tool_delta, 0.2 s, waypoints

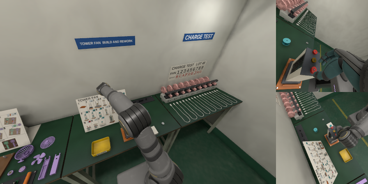R -90 493 430, 0 100 0, 99 0 -15, 31, tips 13 17 105, 20 61 106, 5 61 105. Base. Camera 776, 0 60 80, 100 0 0

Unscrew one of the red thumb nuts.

R501501517500500500501t500500500i500500500m500500500 B500500500
